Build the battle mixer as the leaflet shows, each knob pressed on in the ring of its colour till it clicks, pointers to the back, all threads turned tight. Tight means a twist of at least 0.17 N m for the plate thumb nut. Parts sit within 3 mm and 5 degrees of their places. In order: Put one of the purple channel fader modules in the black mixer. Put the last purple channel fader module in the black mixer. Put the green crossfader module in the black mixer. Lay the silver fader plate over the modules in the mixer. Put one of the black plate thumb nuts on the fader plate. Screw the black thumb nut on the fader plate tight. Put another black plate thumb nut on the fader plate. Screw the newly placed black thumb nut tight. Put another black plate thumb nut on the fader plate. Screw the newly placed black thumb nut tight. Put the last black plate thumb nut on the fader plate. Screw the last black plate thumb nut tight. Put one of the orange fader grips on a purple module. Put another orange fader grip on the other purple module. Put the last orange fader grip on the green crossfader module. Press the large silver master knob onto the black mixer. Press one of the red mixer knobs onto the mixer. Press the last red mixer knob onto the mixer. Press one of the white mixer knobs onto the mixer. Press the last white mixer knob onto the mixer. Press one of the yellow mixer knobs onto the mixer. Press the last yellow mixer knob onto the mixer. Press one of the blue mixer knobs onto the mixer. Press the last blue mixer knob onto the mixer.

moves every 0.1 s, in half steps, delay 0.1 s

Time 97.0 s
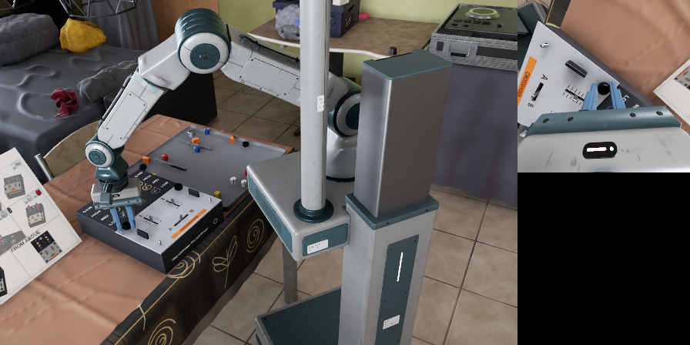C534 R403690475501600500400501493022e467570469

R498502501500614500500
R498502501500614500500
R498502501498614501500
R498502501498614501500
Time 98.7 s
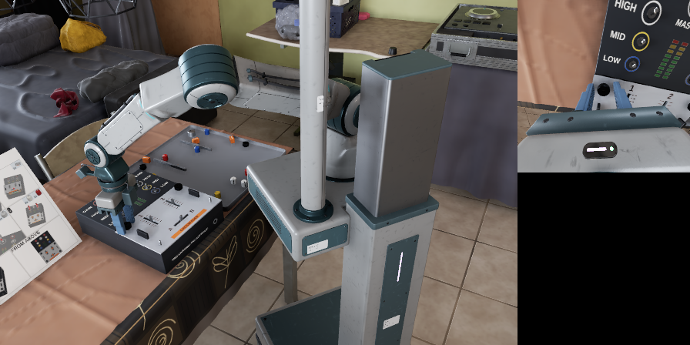C534 R403690476500600500527500596036e470580450

R502500499500452500500
R500500500500408500500e496482524
R500498500500390500500
R502500499500388500500
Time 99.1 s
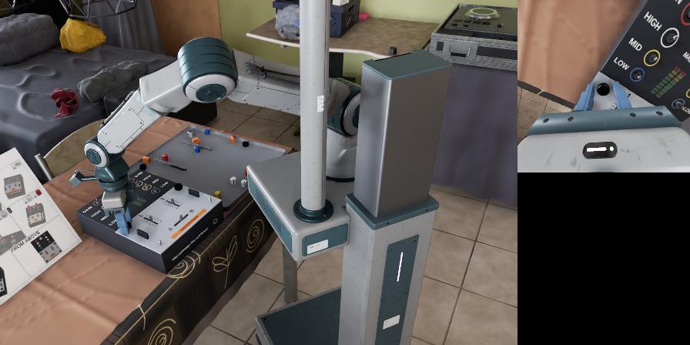C534 R403690476500600500481500598036e469578452

R502500499500386500500
R501500502500386500500
R500498500500386500500
R500498500500386500500e495484533
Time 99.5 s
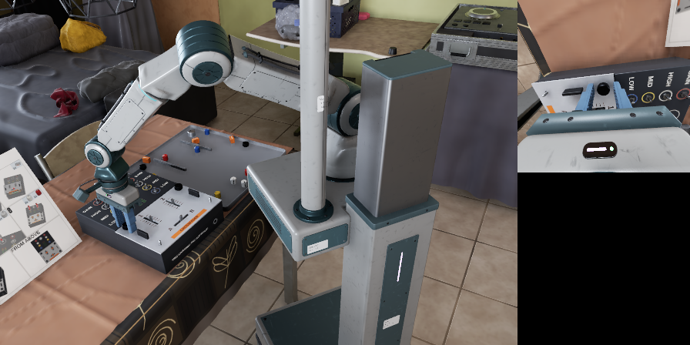C534 R403690475500600500408500539036e467572463

R501498502500386500500
R503500501500388500500
R500500500500388500500
R500500500502386499500
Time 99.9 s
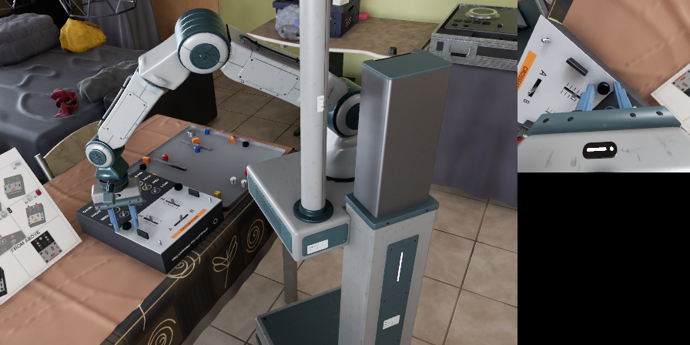C534 R403690475500600500406500466036e467570469

R500500500500386500500
R500498500500388500500
R501498502500388500500
R500500500500386500500
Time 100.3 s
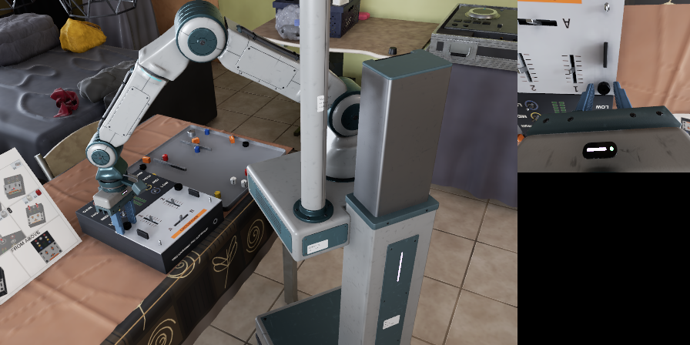C534 R403690475500600500475500403036e465568481

R500500500502386499500
R500500500502388499500e493500534
R502500499500388500500
R503500501500386500500
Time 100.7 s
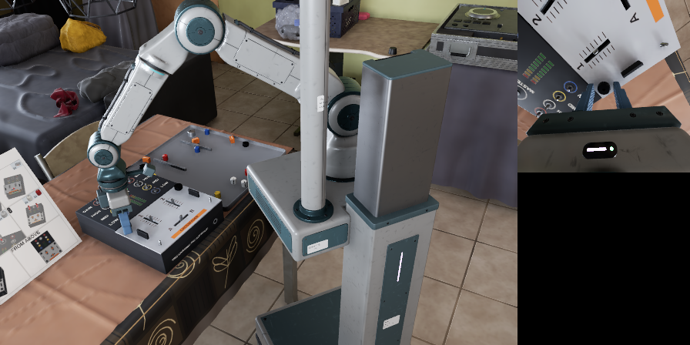C534 R403690475500600500549500413036e464568487

R501500502500386500500
R500500500500386500500
R500500500502388499500
R500500500502388499500e494510536
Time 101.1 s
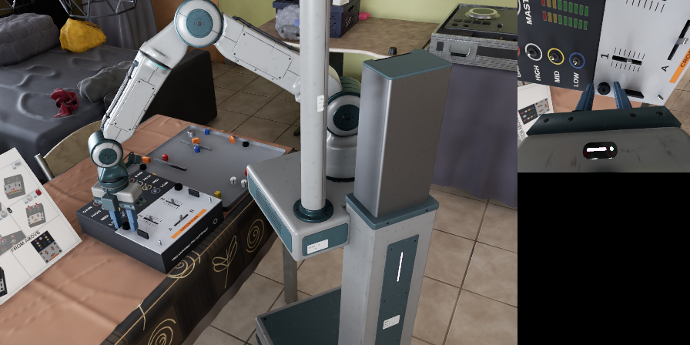C534 R403690475499600500598501481036e462568497

R500500500499386498500
R500500500499386498500
R501500502500388500500
R502500499500388500500
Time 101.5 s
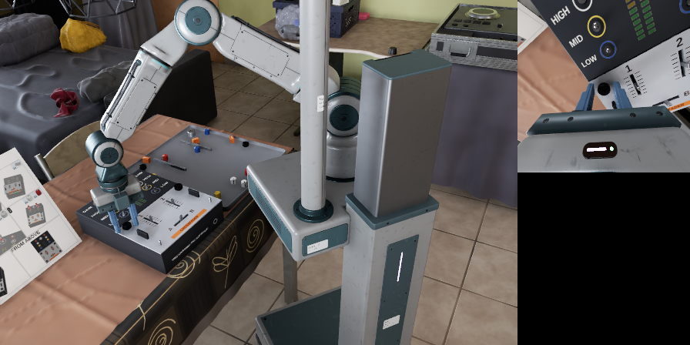C534 R403690475500600500579500562036e461571506

R502500499500386500500
R500500500500386500500e495518533
R500500500500386500500
R502500499500394500500
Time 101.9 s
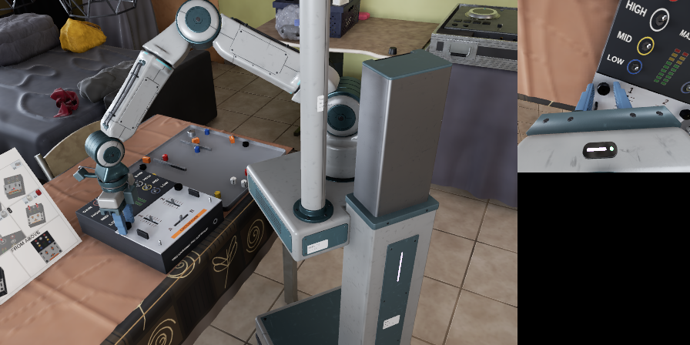C534 R403689475500600500504500600036e460575514

R501500502499436498500
R501500502499478498500
hold
hold
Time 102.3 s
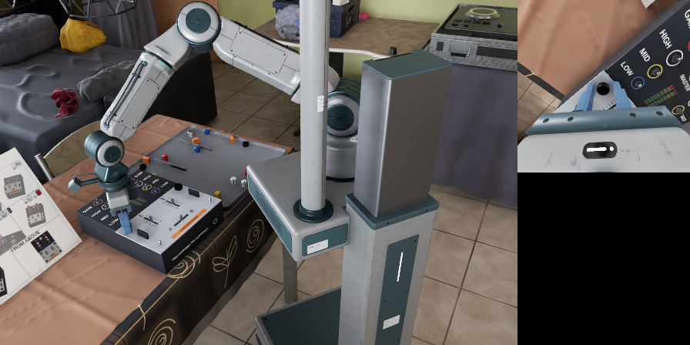C534 R403689475500600499464501593036e459578519

R502500499500502500465
hold
R500500500
R500500500500500500500
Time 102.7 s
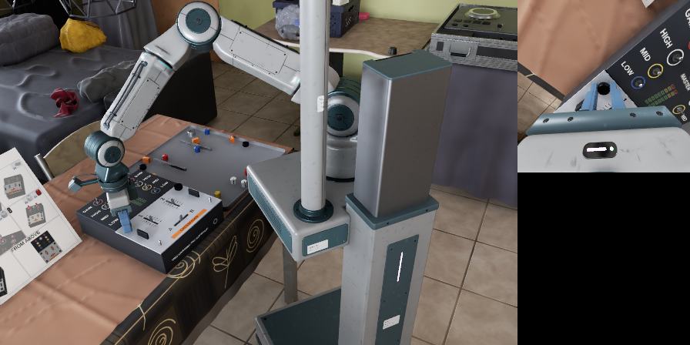C534 R403689475500600500465501594022e459578519

R500500500500508500500
R500500500500548500500
R500500500501590502500
R500500500501610502500
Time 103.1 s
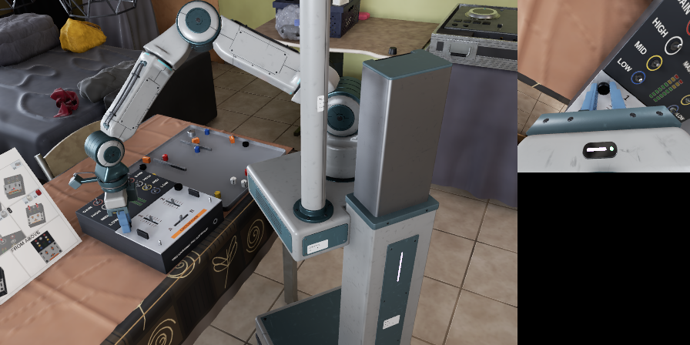C534 R403689475500600499500501600022e460576516

R500500500500614500500
R500500500500614500500
R500500500501614502500
R500500500501614502500
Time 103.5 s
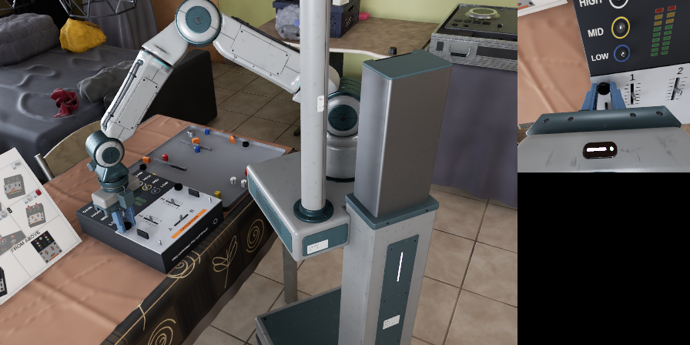C534 R403690475500600499576501565022e461572508

R500500500500614500500e507484453
R501500502500612500500
R501500502500612500500
R501498502500614500500
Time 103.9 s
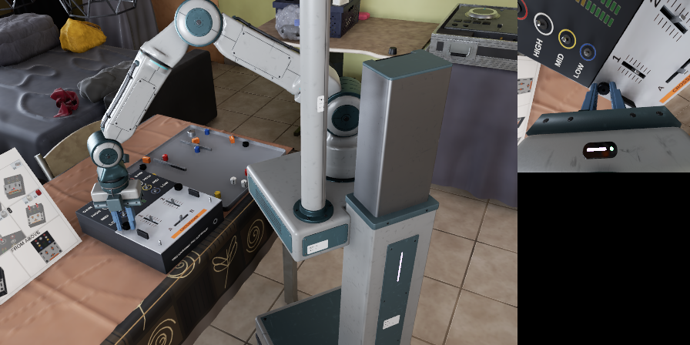C534 R403690475500600500600500496022e462569500

R501498502500614500500
R501498502500614500500
R501498502500614500500
R501498502500614500500
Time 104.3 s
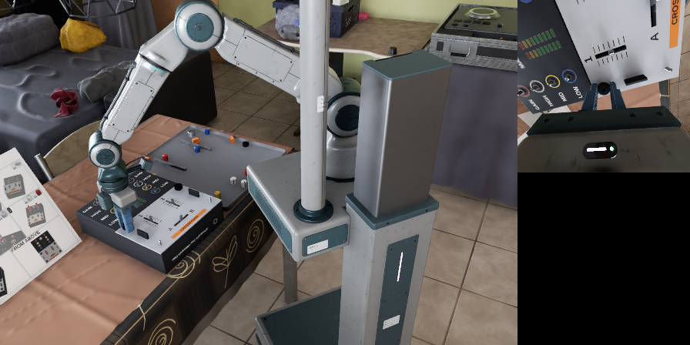C534 R403690475500600500561500421022e463568492

R500498500500614500500
R500498500500612500500e508502450
R500498500500612500500
R500498500500614500500
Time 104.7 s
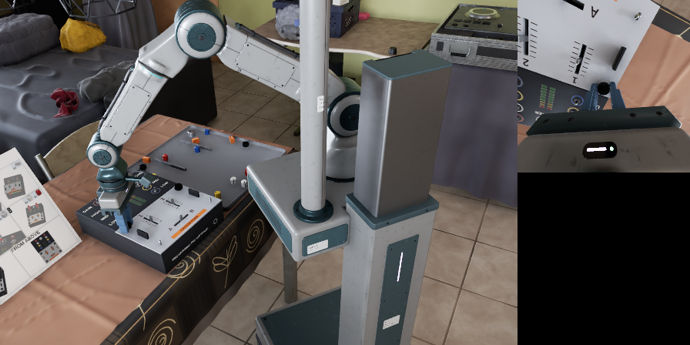C534 R403690475500600500480500402022e464568482

R501498502500614500500
R501498502500614500500
R500498500500614500500
R500498500500612500500
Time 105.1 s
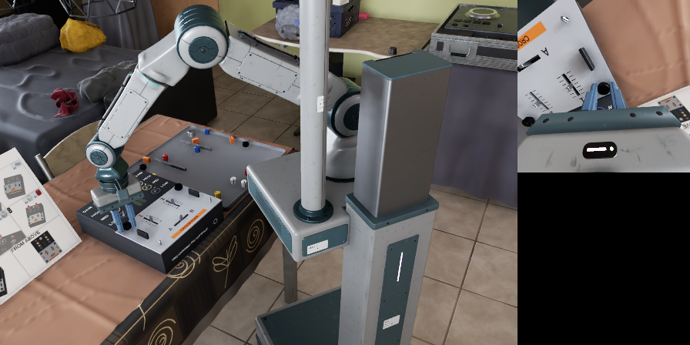C534 R403690475500600500412500453022e466569473

R500498500500612500500
R500498500500614500500
R500498500500614500500e509518452
R500498500500614500500
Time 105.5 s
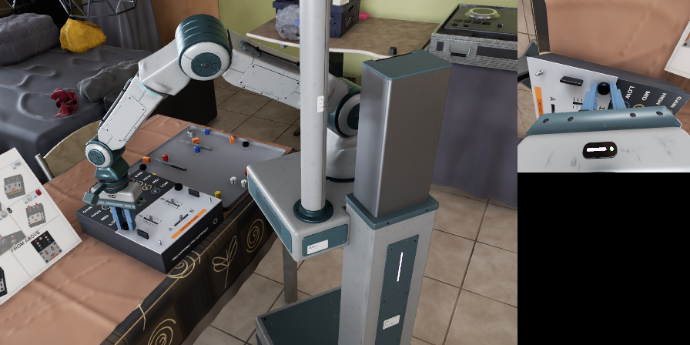C534 R403690476501600499407501536022e467572465

R500498500500614500500
R500498500500612500500
R500498500500612500500
R498498501500614500500
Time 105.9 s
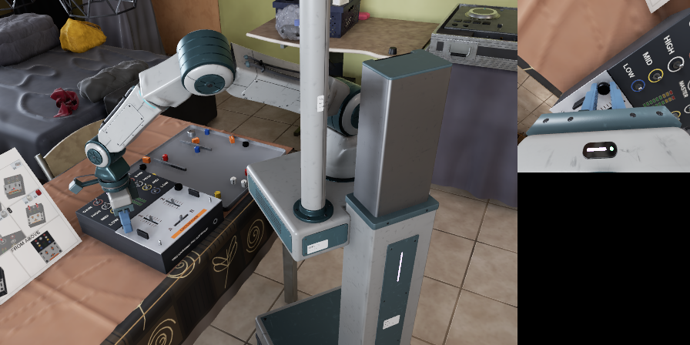C534 R403690476500600499466501594022e469576456

R498498501500606500500
R498498501500566500500
Re503508488
hold
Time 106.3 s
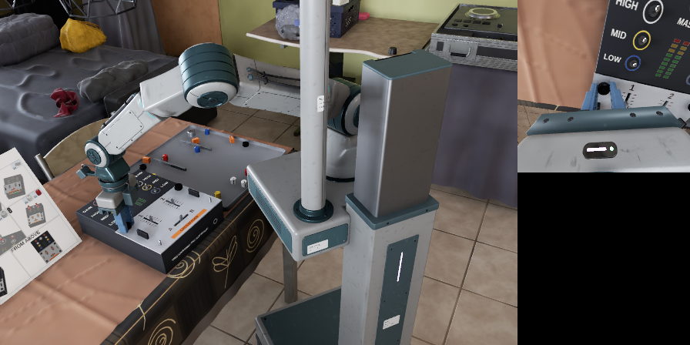C534 R403690476500600499528501596022e470580450

hold
R500498500501500502513
hold
R501500502500498500500
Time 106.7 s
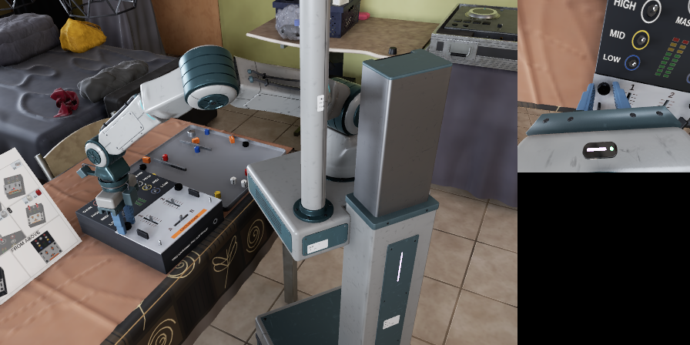C534 R403690476500600500528500596035e470581449

hold
R500500500500490500500
R502500499500452500500
R502500499502410499500
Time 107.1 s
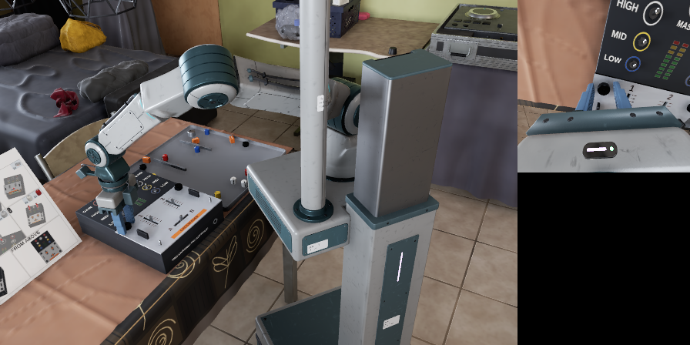C534 R403690476500600500520500598035e470580449

R501500502502390499500
R500500500500386500500
R500498500500386500500
R501498502500386500500e495482533
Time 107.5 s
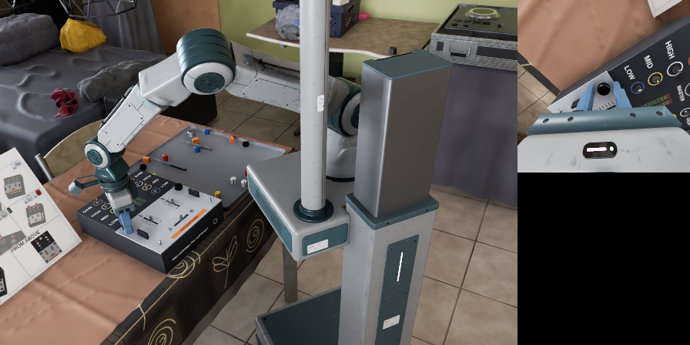C534 R403690476500600500442500582035e469576456

R500498500500388500500
R502500499500388500500
R501500502500386500500
R501500502502386499500
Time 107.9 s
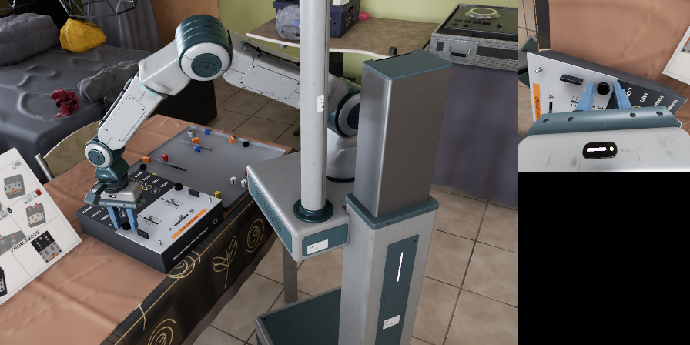C534 R403690475500600500400500509035e467572464

R500498500500386500500
R502498499500388500500
R501500502500388500500
R500500500502386499500
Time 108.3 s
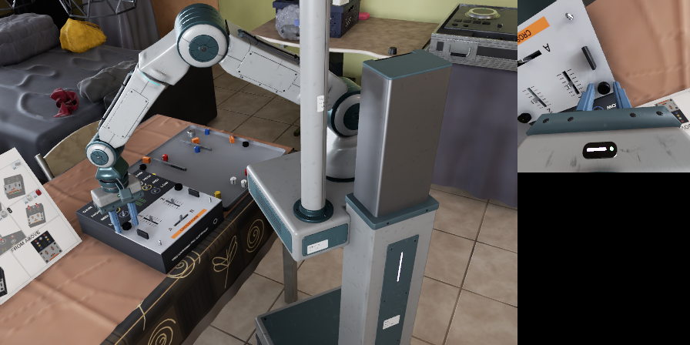C534 R403690475500600500436500423035e465568476

R500500500502386499500
R500500500500388500500
R500500500500388500500e494498536
R500498500500386500500
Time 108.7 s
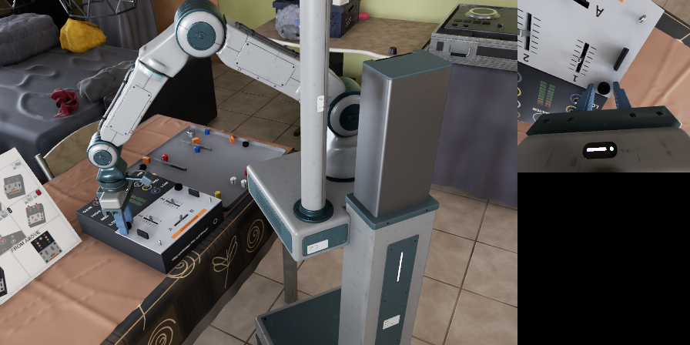C534 R403690475500600500506500400035e464568483

R502498499502386499500
R501500502502388499500
R500500500499388498500
R500500500499388498500
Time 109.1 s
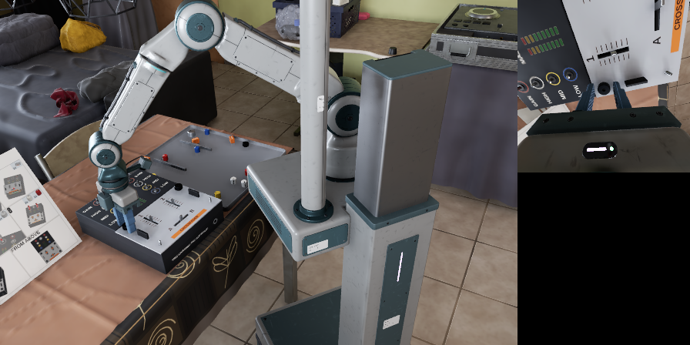C534 R403690475500600500580500440035e463568491

R501500502500386500500
R502500499500386500500
R502500499500388500500
R500500500500388500500e493512534
